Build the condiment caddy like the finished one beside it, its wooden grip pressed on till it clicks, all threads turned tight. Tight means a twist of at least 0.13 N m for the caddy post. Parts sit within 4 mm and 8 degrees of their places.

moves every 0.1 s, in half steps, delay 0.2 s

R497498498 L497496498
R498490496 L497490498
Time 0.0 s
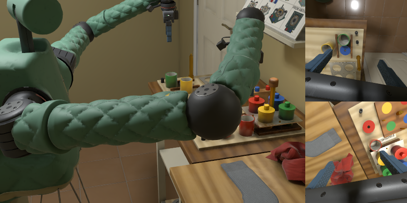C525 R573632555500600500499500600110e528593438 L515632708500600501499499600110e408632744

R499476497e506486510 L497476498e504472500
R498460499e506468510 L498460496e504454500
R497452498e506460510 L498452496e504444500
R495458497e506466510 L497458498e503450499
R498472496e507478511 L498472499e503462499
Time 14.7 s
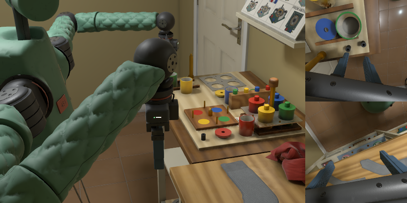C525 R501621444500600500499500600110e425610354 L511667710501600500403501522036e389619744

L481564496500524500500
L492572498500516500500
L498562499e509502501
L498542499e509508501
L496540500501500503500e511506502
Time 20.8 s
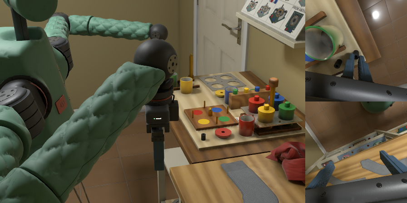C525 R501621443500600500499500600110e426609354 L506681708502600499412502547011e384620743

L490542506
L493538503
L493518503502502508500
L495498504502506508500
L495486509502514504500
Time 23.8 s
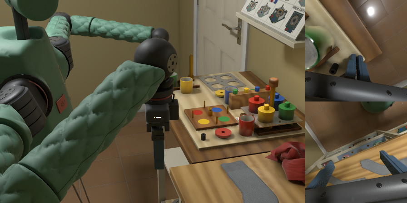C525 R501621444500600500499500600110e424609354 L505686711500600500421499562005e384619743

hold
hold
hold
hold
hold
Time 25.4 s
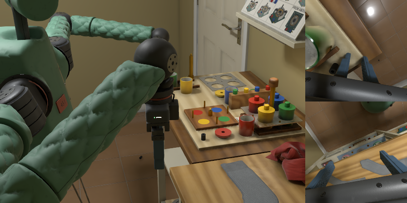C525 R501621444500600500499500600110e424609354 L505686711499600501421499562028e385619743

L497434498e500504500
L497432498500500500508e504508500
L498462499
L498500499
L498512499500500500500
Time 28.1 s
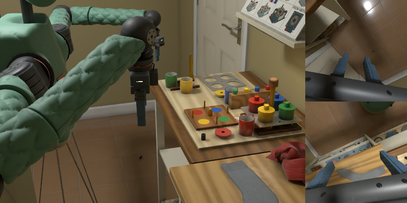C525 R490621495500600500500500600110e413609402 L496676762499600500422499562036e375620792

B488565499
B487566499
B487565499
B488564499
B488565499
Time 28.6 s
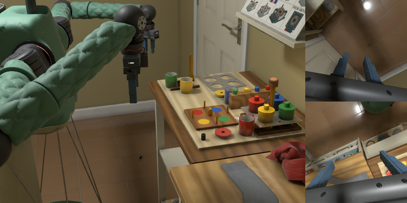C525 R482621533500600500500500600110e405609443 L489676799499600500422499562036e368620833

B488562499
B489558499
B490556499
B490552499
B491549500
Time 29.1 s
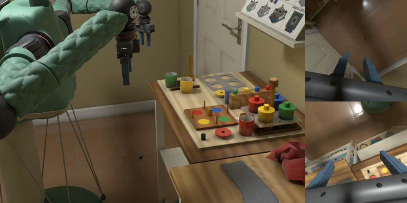C525 R476621562500600500500500600110e399609470 L484676829499600500422499563036e364620859

B492544500
B493540499
L499496497 B493535499
B494530500
B495524500
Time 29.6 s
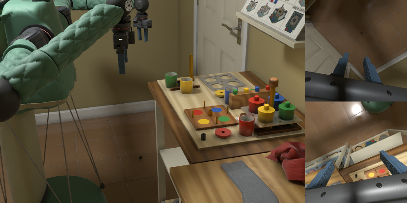C525 R472621587500600500501500600110e393609498 L480676854499600500422499563036e359620888

B496519499
B498513500
B499507500
hold
hold
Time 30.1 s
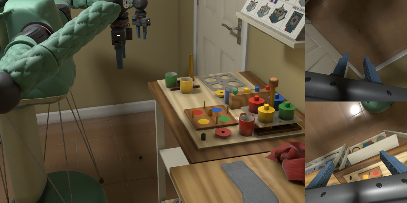C525 R470621596500600500501500600110e391609508 L479676863499600500422499563036e358620897

hold
hold
hold
hold
hold
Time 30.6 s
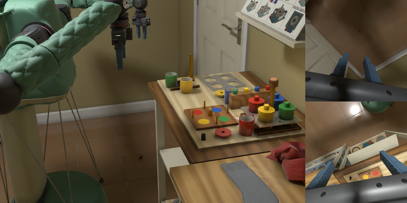C525 R470621596500600500501500600110e391609508 L479676863499600500422499563036e358620897

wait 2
R497504498 L498502499
R498510499e504512500 L498510499e506512501
R498518499e506520501 L498516499e506522501
R498524499e506526501 L498522499e506530501
R498528499e504530500 L498526499e506532501
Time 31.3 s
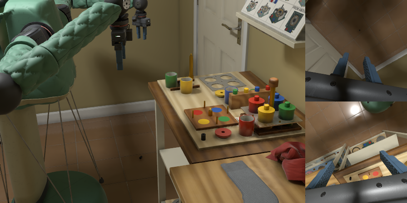C525 R470623596500600500501500600110e391611508 L479678863499600500422499563036e358623897

R497534498e504538500 L498534499e506536501
R497542498e504544500 L498542499e506544501
R498548499e504548500 L498546499e506548501
R498554499e504550500 L498552499e506550501
R498560499e500552500 L498558499e506546501
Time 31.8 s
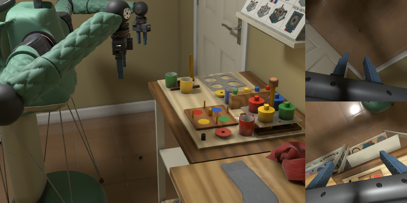C525 R470631596500600500501500600110e391619508 L479686863499600500422499563036e358630897

R497554498e500548500 L498552499e506546501
R497544498e504544500 L497542498e506544501
R498540499e506542501 L497538498e506542501
R498542499e506544501 L498540499e506544501
R499546497e504546500 L498546499e506548501
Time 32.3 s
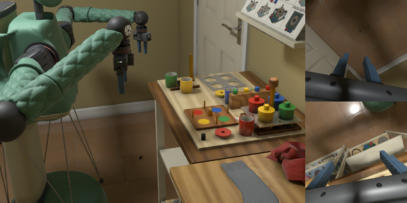C525 R470647596500600500501500600110e391634507 L479701863499600500422499563036e358645897

R499542497e504544500 L498542499e506546501
R498542499e504544500 L498540499e506544501
R497544498e504544500 L498542499e506544501
R497544498e504542500 L498542499e506542501
R498536499e504536500 L498534499e506536501
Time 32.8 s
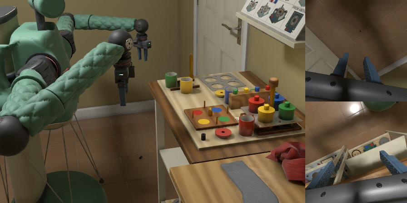C525 R470659596500600500501500600110e391646507 L479714863499600500422499563036e358657897

R498532499e506534501 L498530499e506534501
R498534499e504536500 L498532499e506536501
R498534499e504536500 L500532500e506538501
R498534499e504536500 L500534500e506538501
R498538499e504538500 L498536499e506538501
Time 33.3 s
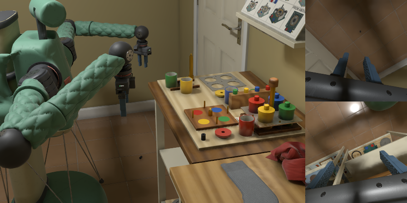C525 R470669596500600500501500600110e391656507 L478724863499600500422499563036e358667897

R498538499e504538500 L498536499e506536501
R498536499e504538500 L498534499e506538501
R498538499e504540500 L498536499e506540501
R498540499e504542500 L498538499e506542501
R497542498e504544500 L498542499e506544501
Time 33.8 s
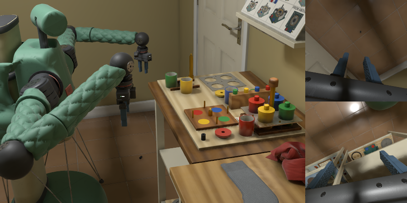C525 R470679596500600500501500600110e391667507 L479734863499600500422499563036e358677897

R497540498e504542500 L498540499e506544501
R498538499e503538499 L498536499e506538501
R498532499e504534500 L498530499e506534501
R498536499e504536500 L498534499e506536501
R498536499e504536500 L498534499e506536501
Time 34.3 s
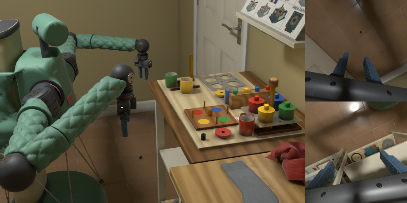C525 R470690596500600500501500600110e391677507 L479745863499600500422499563036e358688897

R498534499e504534500 L500532500e506536501
R498530499e504532500 L500528500e506532501
R498530499e504532500 L498530499e506530501
R498530499e504532500 L498530499e504532500
R498530499e502530501 L498528499e504532500
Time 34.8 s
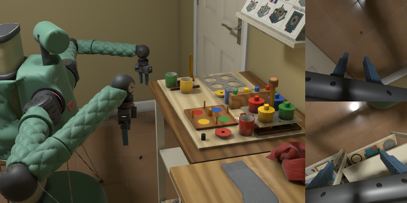C525 R469699596500600500501500600110e391687507 L479754863499600500422499563036e358697897

R498530499e503530502 L498526499e504530500
R498534499e504536500 L498532499e504534500
R499536497e504538500 L501534498e506538501
R499536497e503536499 L501534498e506536501
R498530499e502530501 L498528499e504530500
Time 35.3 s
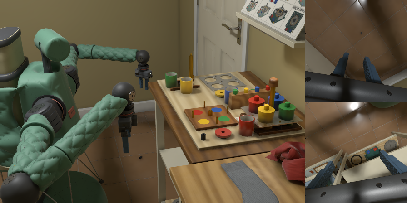C525 R469707596500600500501500600110e391694507 L478762863499600500422499563036e358704897

R497526501e504528500 L497526501e503530502
R498530499e504532500 L498530499e504532500
R498532499e504534500 L498530499e504532500
R498526499e504528500 L498524499e505530503
R498520499e506526501 L498518499e504530500
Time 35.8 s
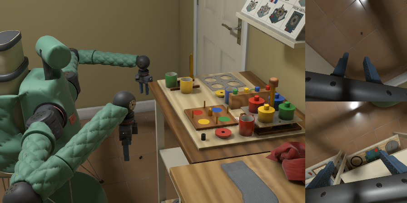C525 R469717596500600500501500600110e391704507 L479772863499600500422499563036e358715897

R498512499e506522501 L500512500e504526500
R500506500e506512501 L500506500e504514500
hold
hold
hold
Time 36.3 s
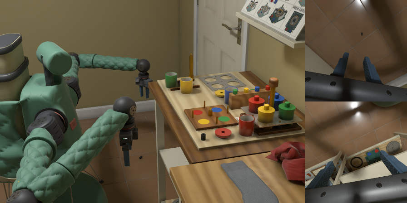C525 R470721596500600500501500600110e392709508 L479776863499600500422499563036e358720897

hold
L498502499
L495528501493498505500
L488558505487494511500
R498500499 L486584508482492515500
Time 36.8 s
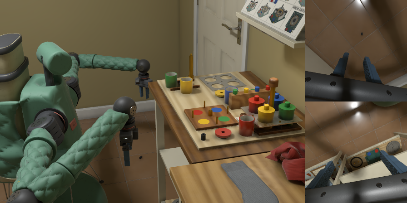C525 R470721596500600500501500600110e392709508 L478778863498600498422500563036e358720897

L484596507479490516500
L484598507477490517500e520506502
L483600509475490516500e529508503
L484596507478490515500
L484596507478490515500
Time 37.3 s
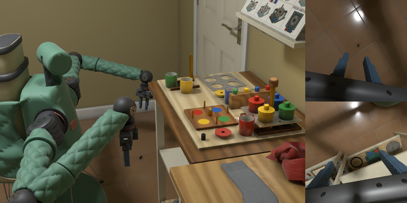C525 R470721596500600500501500600110e392709508 L474804865484596478417499556036e363720898

L484598507476490514500
L485598510476492514500
L486596508476492514500
L486594508477490512500
L486596508477490512500
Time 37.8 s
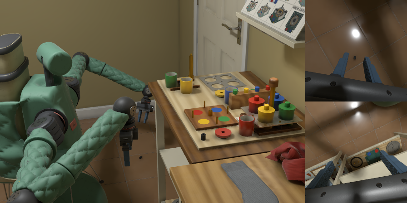C525 R470721596500600500501500600110e392709508 L471830867474586456413499549036e376720899

L488594509477490512500
L489594507475490511500
L488596509476490509500e596534486
L489596507482492508500e599540481
L494594506485494505500
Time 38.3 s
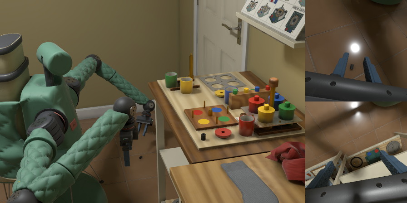C525 R470721596500600500501500600110e392709508 L467854869471571437409499542036e392725898

L494598503488496505500
L495596504494498503500
L497582501
L498564499e525560480
L500532500e503538490
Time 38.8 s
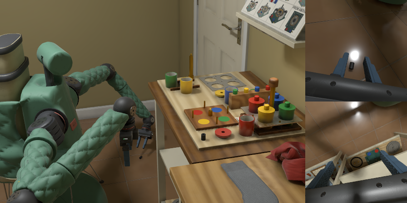C525 R470721596500600500501500600110e391709508 L466883871470562427407499538036e417742890

hold
hold
hold
hold
hold
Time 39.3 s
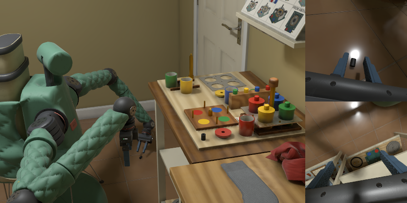C525 R470721596500600500501500600110e391709507 L466887871470562428407499538036e417747889

hold
hold
L501496503
hold
L500496500
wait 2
L500516496
L500534493e510540487
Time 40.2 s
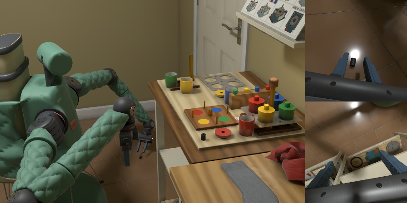C525 R470721596500600500501500600110e391709508 L466887871470562428407499538036e417747889

L498538492498502499500e506544485
L498530496e503536488
L500522496e506530490
L500516500e505524491
L501508498e501516494
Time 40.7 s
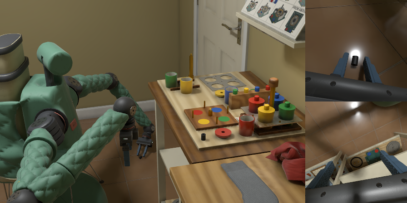C525 R470721596500600500501500600110e391709508 L465896869470562427408500539036e419755886

Le502508497
hold
hold
hold
L500496500500500500472
hold
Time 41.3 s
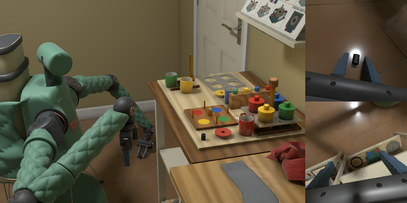C525 R470721596500600500501500600110e392709508 L466897869470562428408500539036e419757886

Le494508499
hold
L497498501
hold
hold
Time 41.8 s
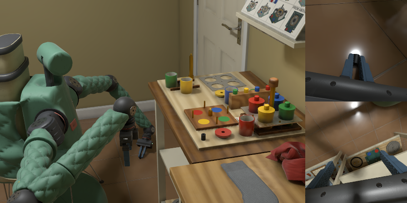C525 R470721596500600500501500600110e392709508 L466897869470562427408500539014e418757886

hold
L500464500
L500428500
L504398500504502498500
L505394496506504497500
L510388494512508495500e454422529
L515394490515512495500
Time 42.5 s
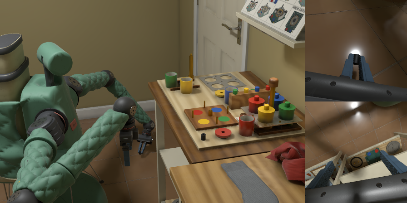C525 R469721596500600500501500600110e391709508 L466882869470564429408500540014e408744892

L520396486519516490500
L522400485523518488500
L525404484525518484500
L527408485526520483500
L528408484526520483500
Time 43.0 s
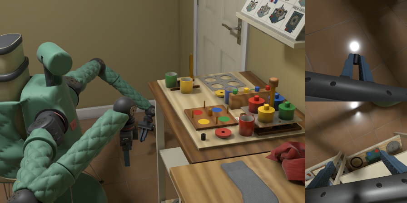C525 R469721596500600500501500600110e392709508 L471856866468578446414500551014e394727897

L528408484524520482500
L528408484524520482500
L531406483524522479500
L531408483524522479500
L531406483522520478500
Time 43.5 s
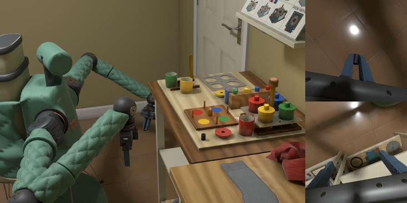C525 R470721596500600500501500600110e392709508 L478832862475592471425500566014e383720898

L531408483520520477500
L532408484521520475500
L533406482519520474500
L533406479518520476500
L532406481518520473500e487500499
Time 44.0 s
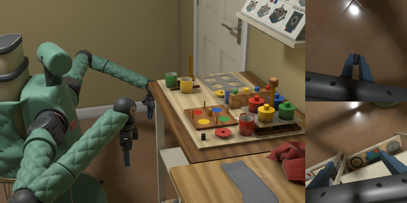C525 R470721596500600500501500600110e392709508 L487808858492600494439500579014e376716899

Re507504500 L532406481518520473500e487502499
L533406479516520472500
L535402479514522471500
L533406479511520472500
L534406480511520472500
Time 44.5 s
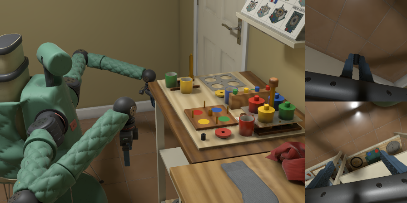C525 R470721596500600500501500600110e392709508 L496783853518598509455500589014e372715899

L535402479512520470500
L534404478511520469500
L532404477509520468500e495504501
L532404477508520470500
L528416479506518473500
